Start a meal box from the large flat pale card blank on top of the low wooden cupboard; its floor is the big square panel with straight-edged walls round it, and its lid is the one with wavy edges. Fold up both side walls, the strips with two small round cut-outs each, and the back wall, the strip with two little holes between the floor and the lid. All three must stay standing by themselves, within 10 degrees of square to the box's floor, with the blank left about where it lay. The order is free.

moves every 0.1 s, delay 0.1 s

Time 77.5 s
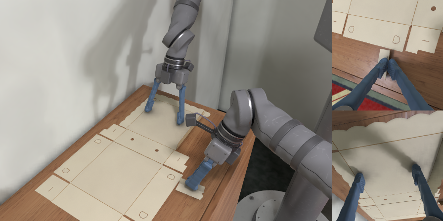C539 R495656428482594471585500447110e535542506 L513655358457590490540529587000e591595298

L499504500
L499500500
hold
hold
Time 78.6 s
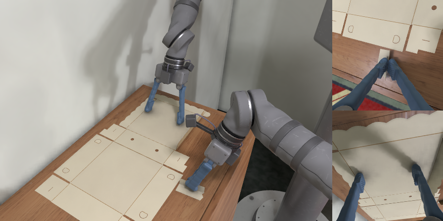C539 R495656428482594471585500447110e535542506 L513655358457590490540528587000e591595298

L496501502
L496501502
hold
L497501502
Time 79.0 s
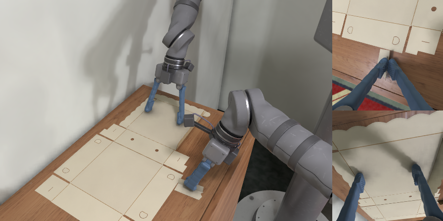C539 R495656428482594471585500447110e535542506 L512655359458590490540528587000e590595299

L496501502
L499501500
hold
hold
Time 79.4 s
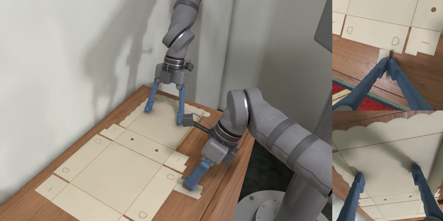C539 R495656428482594471585500447110e535542506 L512655359458590490540528587000e590595299

hold
hold
hold
L499501500
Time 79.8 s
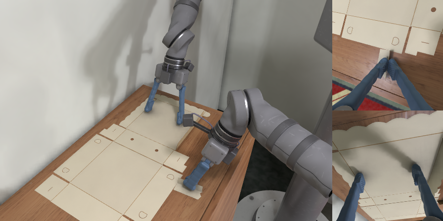C539 R495656428482594471585500447110e535542506 L512655359458590490540528587000e590595299

L498500501
L498498501500500501500
L498496501
L497492502500499501500
L496488503500497500500
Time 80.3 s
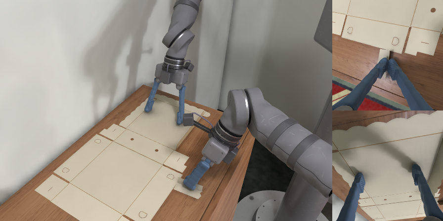C539 R495656428482594471585500447110e535542506 L512654359457590490540529587000e590595299

L494484505500495500500
L492481506501494500500
L490479507
L487479508
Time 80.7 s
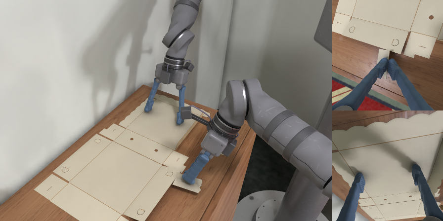C539 R495656428482594471585500447110e535542506 L511649361458590488535528589000e587593301

L485480509500499501500
L483482510
L481485510
L480488511
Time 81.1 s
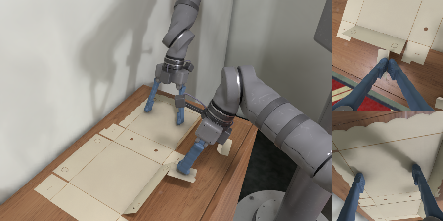C539 R495656428482594471585500447110e535543506 L506642363458590488534528590000e582590304

L481492510
L483495510
L489497507
L495499503
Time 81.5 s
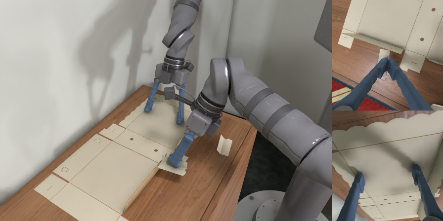C539 R495656428482594471585500447110e535542506 L501640367458590488534528590000e578588308

L503498494500501500500
R501507500500499500490 L509497485501502500500
R504496500500499500490 L509493476501503500500
R509483499501499500490 L505490471502504500500
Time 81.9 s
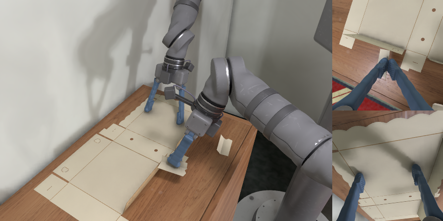C539 R495656428482594471585500447110e535542506 L503639363457590489536528589000e581588304

R520472498503499498500 L498486469502504500500
R531465496506500497460 L492484469
R542471496508500495460 L489486474501503500500
R549479495509500494460 L489489480501502500500
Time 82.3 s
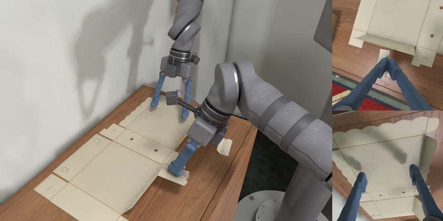C539 R503647427484596475585500447098e537534506 L501635354457590492539526588000e585585298

R553489495510500494460 L493493488
R554497494509500494460 L496496494
R546504495508500494470
R534508497506500495500
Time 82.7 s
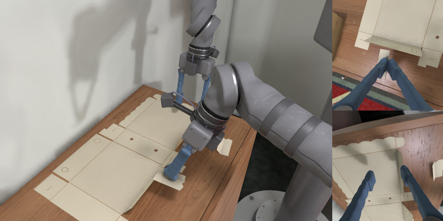C539 R520644425490598485585501447060e537528500 L499633351457590493540526588000e586584296

R520507498504500497500
hold
L500500500
R501501500
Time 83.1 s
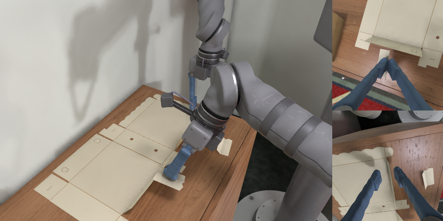C539 R525646425492599488585500447030e536528497 L499633351457590493540526588000e586584296

hold
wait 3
R499510499
R498519498
R499524498
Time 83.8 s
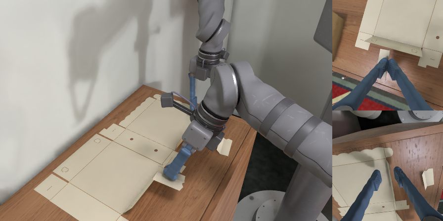C539 R525647425492599488585500447030e535530496 L499633351457590493540526588000e586584296

R499521499500501500500
R500513500
R500507500
hold
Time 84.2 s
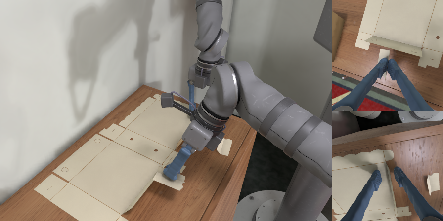C539 R524654425493599489584500447030e534534494 L499633351457590493540526588000e586584296

R500501500500500500470
hold
hold
hold
hold
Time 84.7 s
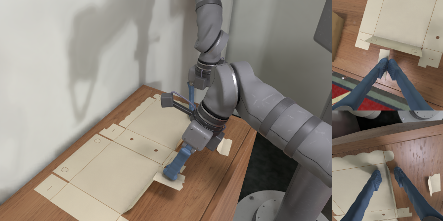C539 R524654425492599488584500446019e534534494 L499633351457590493540526588000e586584296

hold
hold
hold
R501500499
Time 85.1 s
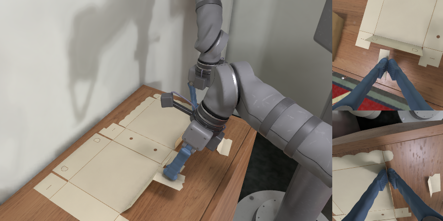C539 R524654425492599488585500447000e534534494 L499633351457590493540526588000e586584296

R507500496
R513500491500499500500
R520500487
R524500485
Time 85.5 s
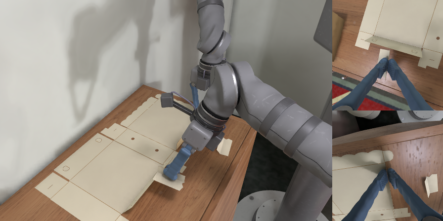C539 R529654422492599489585500447000e534534492 L499633351457590493540526588000e586584296

R526500484500499500500
R526500484
R522500486500499499500
R517500489499499499524
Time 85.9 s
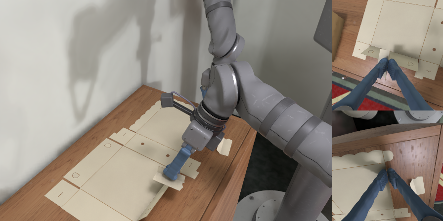C539 R536654417493599489585500448000e533534487 L499633351457590493540526588000e586584296

R510500493
hold
R502500499500499500500
hold
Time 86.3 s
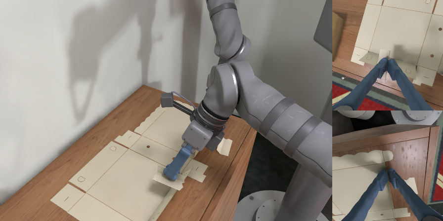C539 R538654416493599488585500448023e533535486 L499633351457590493540526588000e586584296

hold
R499497500 L498500502
R497487500 L489498511500501501500
R493475501 L478497522501503503500
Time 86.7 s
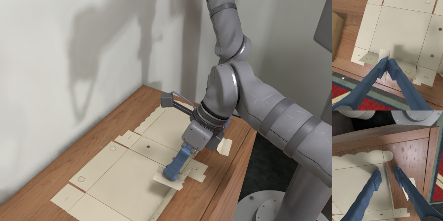C539 R538653416493599488586500449030e533534486 L498633351457590493540526588000e585584297

R483467502498501501500 L468496532501504504500
R473465504497501502540 L462497538502504505500
R462472505495501503540e509483525 L459499542502504506500
R454482506493501504540 L457501543502504506500
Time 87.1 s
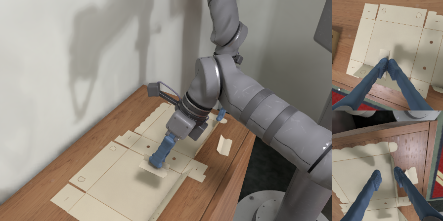C539 R531643417491599485585500448030e535527492 L487632362453588497543526587000e577585306

R450496506493501505540 L457503543502504507500
R450508507492501505540 L456505544502505507500
R456521506492501505540 L457508544502505507500
R463530505492501505540 L457510543502505506500
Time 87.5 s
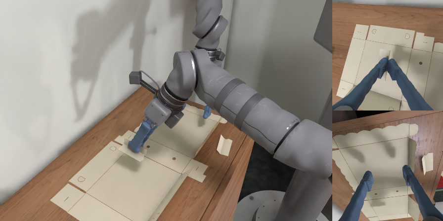C539 R515643418486596477585500447070e536530499 L474634376447585501545527585000e570586320

R475533503494501504500 L458512543501505506500
R485530501495500504500 L458514542502504506500
R493523500 L458516542502504507500
R497517500 L459519541502504507500
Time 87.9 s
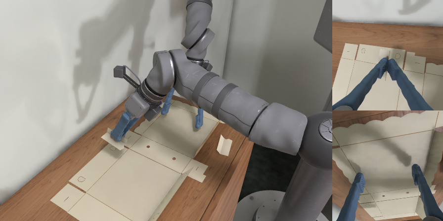C539 R509653419483594472585500447110e534539501 L460638389443582505548528583000e563587335

R499513500 L460523539502505507500
R500511500 L464527536501505507500
R500508500 L472528528501504506500
L481525519501503505500
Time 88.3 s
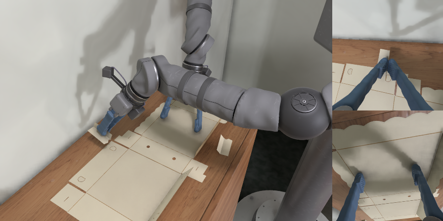C539 R509656419482594471585500447110e534541501 L448646401438578509550530581000e560586353

L489518510
hold
hold
hold
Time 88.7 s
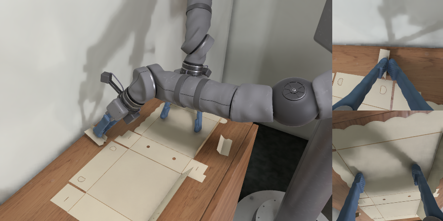C539 R509656419482594471585500447110e534541501 L446650404436576511550531581000e560587359

hold
hold
R500508500
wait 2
R500509500 L499502500
L498504500
L498506500500499499500
L498508500
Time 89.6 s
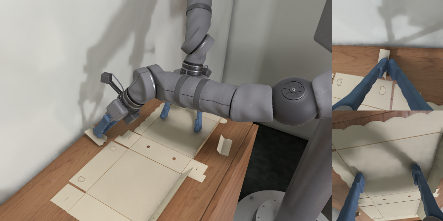C539 R509656419482594471585500447110e534541501 L445651404436576511550531581000e560587360

L498507500
L498506500
L499505500
L499504500
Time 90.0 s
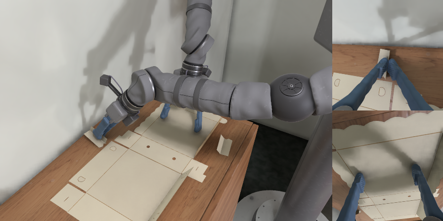C539 R509656419482594471585500447110e534541501 L445652404437577510550530581000e560587362

L499504500
L499501500
hold
hold
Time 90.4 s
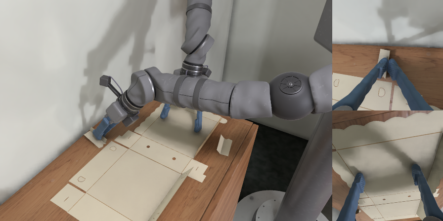C539 R509656419482594471585500447110e534541501 L445653404437577510550530581000e560587363

hold
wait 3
L500500499
L501501498
L502501498
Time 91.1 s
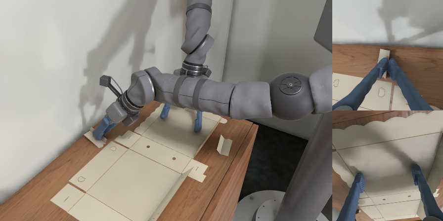C539 R509656419482594471585500447110e534541501 L445653404437577510550530581000e560587362

L502501498
L502501498
L502501498
L503501498
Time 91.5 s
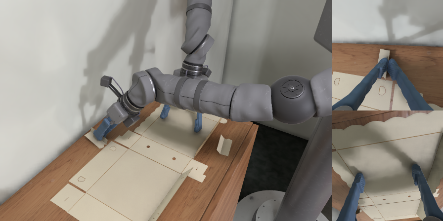C539 R509656419482594471585500447110e534541501 L446653403437577510550530581000e561588360

L503501498
L499501500
L499501500500500500500
hold
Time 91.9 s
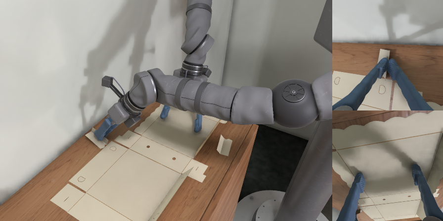C539 R509656419482594471585500447110e534541501 L446653403437577510550530581000e561588359

hold
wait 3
L500502499
hold
L501500499
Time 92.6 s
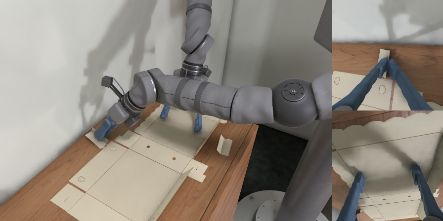C539 R509656419482594471585500447110e534541501 L446653403436576511550530581000e561588359

L501497498
L500494498499497499500
L500490497498493497500
L500486495497490495500
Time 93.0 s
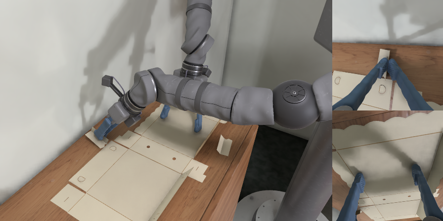C539 R509656419482594471585500447110e534541501 L446651403437577509548530582000e561588359

R500509501 L501484494497488494500
L504482492498490495500
L507481494
L511481492
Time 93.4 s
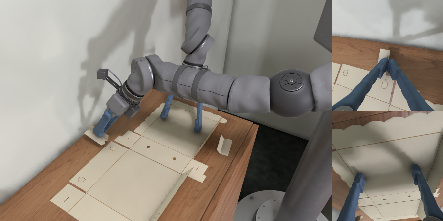C539 R509656419482594471585500447110e534541501 L447646400440580500541530586000e559584361

L513482490
L516485490
L516488489
L516492490
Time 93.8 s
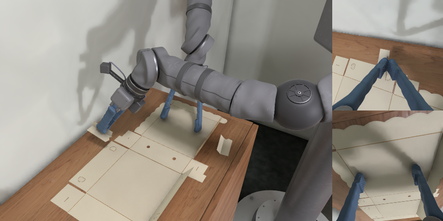C539 R509656419482594471585500447110e534541501 L453640397440580500540530586000e560585351

L514495490
L510498493
L504497496
L496484499
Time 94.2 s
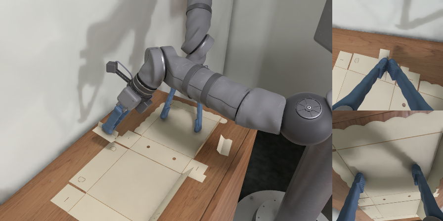C539 R509656419482594471585500447110e534541501 L456639395441580500540530586000e561587345

L492469497500499500500
L501462487500496499500
R501507501500501500490 L516465474500491499500
R503496500500501500490 L531477465501484498500
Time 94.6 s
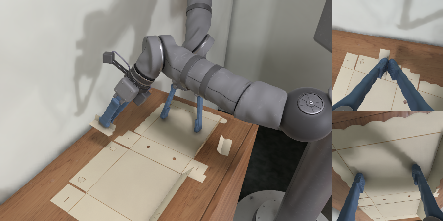C539 R509656419482594471585500447110e534541501 L456629392441581497537530588000e560583342

R508483500500501500490 L540489463501480497500
R519471498498500501500 L546499465501477496500
R530464496496500502500 L549503467501475496500
R541470495495499503460 L550507468501474496500
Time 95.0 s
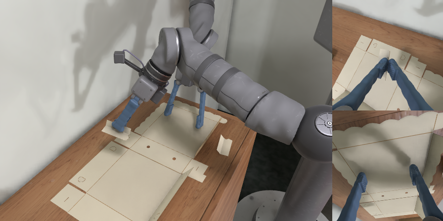C539 R513649419481593469585500447100e536537504 L470626380445582486517528595000e564586332

R548478494495500503460e508507525 L551510470501474496500
R552489493494500503460 L552511471501475496500
R551497493494500503500 L553513473501475496500
R543503494494500503460 L553514474501475496500
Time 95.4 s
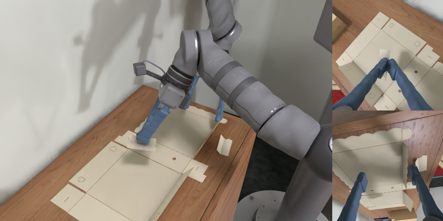C539 R529644417477591464585500447080e538540511 L486629371453584474492525596000e569591326

R532506495495500503460e501527508 L552514475500475496500
R519506497497500502470e501521507 L544513479500478496500
L535510484500483497500
L522507490500489498500
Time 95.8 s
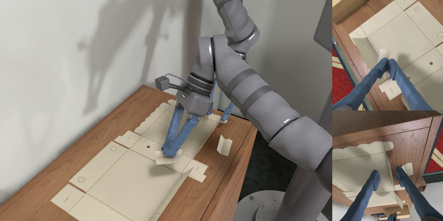C539 R537646416475588460585500447030e538547513 L502633364464586464468525591000e572594322

hold
L504502498
hold
hold
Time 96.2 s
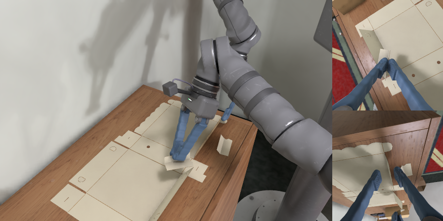C539 R537646416475588460585500447030e538548513 L503634363466586462465526590000e573593321

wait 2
R487497502501500499540 L488498509500506501500
R474494504503500498540 L476496518500512502500
R460491506504500498540 L463495527500517503500
R453491506504500497540 L457496532500521505500
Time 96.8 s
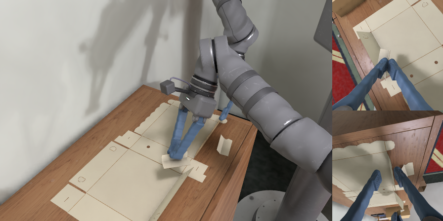C539 R533645417476589462585500447030e538544513 L499633366463586465471526592000e571594324

R449495506504500497540 L453498534501523506500
R448502507505500497540 L452500535501524506500
R453514507505500497540 L451501536501524506500
R460524506505500497500 L451503536500524506500
